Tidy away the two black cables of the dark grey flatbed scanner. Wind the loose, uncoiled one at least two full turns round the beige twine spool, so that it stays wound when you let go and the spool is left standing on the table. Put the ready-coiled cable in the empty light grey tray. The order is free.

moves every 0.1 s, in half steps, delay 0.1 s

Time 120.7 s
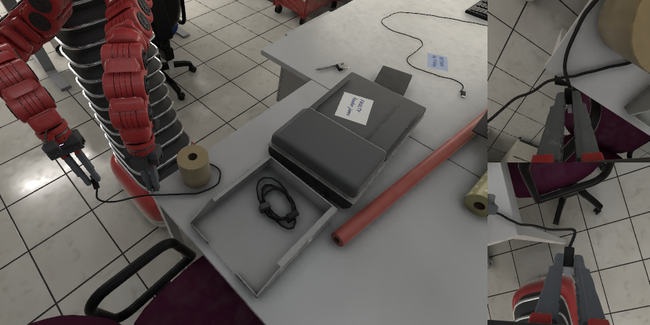C554 R399667354527594477410516460014e346608405 L442671350501598481600500503009e432588410

L570492474481426513500
L569492480481426515500
L569492486481428517500
L568494494483428519500
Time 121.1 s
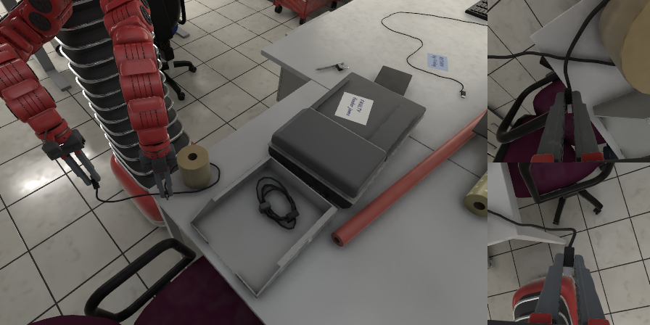C554 R399667354527594477410516460014e346608405 L452670346503596472591509541009e436583408

L568494498483428519500
L570498504485428519500
R502496502e500500500 L570498510485426521500e547468491
R506494502502500502500e506502492 L569502516487428523500e557460487
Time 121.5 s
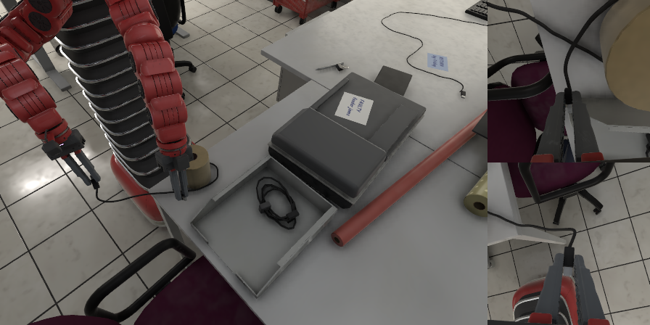C554 R399667354527594477410516460014e346608405 L462670345505594465568522570009e441579407

R512490503502502504500 L565502522489428523500e565452486
R518486503504502506500 L558502528492428526500e567460488
R522484501504502506500 L554502533494428528500e564468496
R526482504504502508500e522484463 L552504539496428528500e562478500
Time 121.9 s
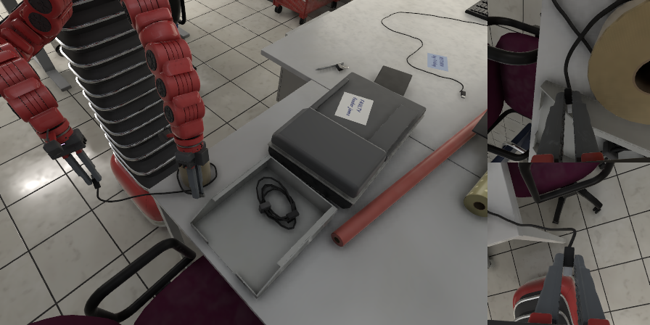C554 R401666354525594478409515461014e349608403 L473671348508592462533533588009e451572406

R526482504504502508500e522480461 L548506541498428528500e552488507
R528480506504502508500e523476457 L543510547500428528500e541498513
R528480504504502508500 L537512548500428530500e533500518
R528480504504502508500 L531512550500428528500e535498514
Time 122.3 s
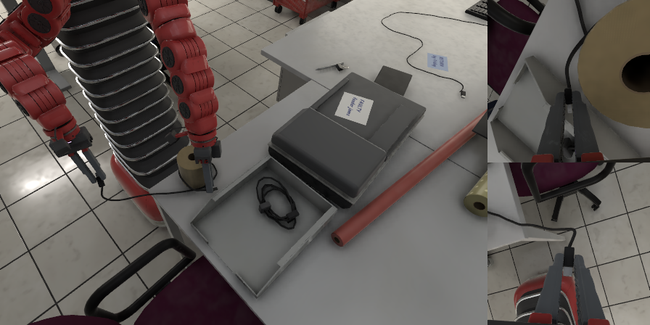C554 R405664354521596480408512462014e352605397 L480672354508593464492536593009e458570407

R526480502504502508500 L525512552502428528500
R524482503504502508500e530484462 L519514551504428528500
R520486503504502506500e524480467 L513514551506430528500e521506513
R514490503e516478473 L507516551506430528500e519506511
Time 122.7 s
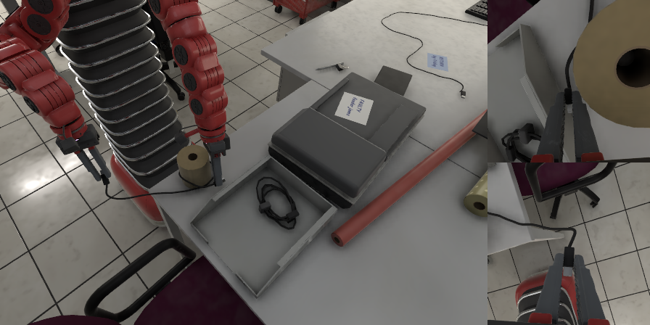C554 R409661354516597481407509463014e356603391 L484675362506595468453531583009e462571410

R508492502502502504500e509484483 L503514546508430527500e516504505
L499514546511432525500e514502503
R502496502 L495512544511432525500e510506503
L491512542511434525500e506508504
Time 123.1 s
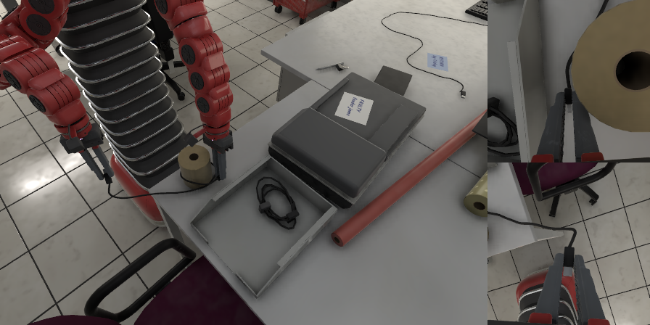C554 R410660354514597482407507464014e357601389 L484677368504597474423519560009e464571411

L488512539511436525500e512506501
L486510535511442523500e514504499
L490508527509454517500e512504497
L493504520507466512500
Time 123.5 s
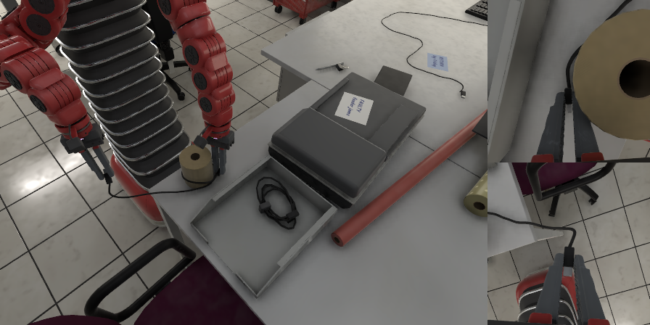C554 R411660354514597482407507464014e358601389 L483679374499598480405505532009e466571411

L495502512
hold
hold
hold
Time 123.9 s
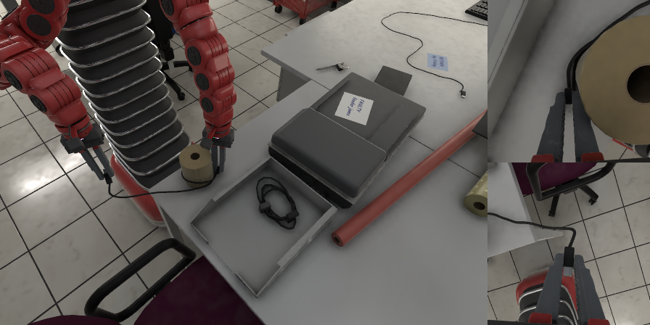C554 R410660354514597482407507464014e358601389 L482680376497598482402501521009e466572411

hold
hold
hold
L500498504500498500500
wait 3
